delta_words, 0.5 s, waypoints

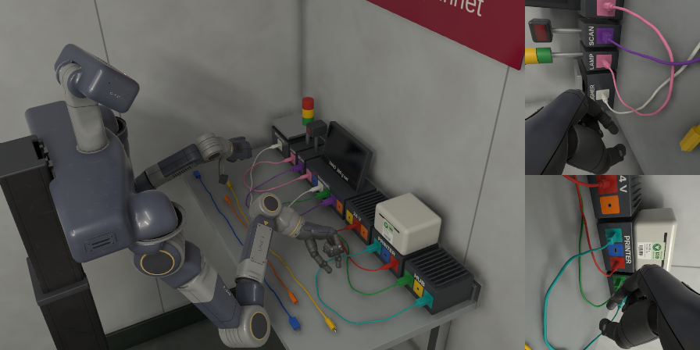R 137 1010 1030, 38 71 -59, 85 -2 53, 5, tips 15 32 124, 15 61 126, 7 44 74, -10 40 66, -21 39 60. L -133 1012 1564, -21 68 70, -96 -2 -27, 6, tips 15 -32 124, 15 -62 126, 7 -44 74, -10 -41 66, -22 -39 60. Base. Camera 1091, -3 57 82, 100 5 0

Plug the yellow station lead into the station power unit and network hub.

R right 5 down 1 near 27 tipnear 1 cw 6t500500500i500500500m500500500r500501500l500500500 L left 6 up 1 near 7 tipnear 1 ccw 5 tipright 3 open 1t500500500i500500499m500500500r500500500l500500499 B500500500
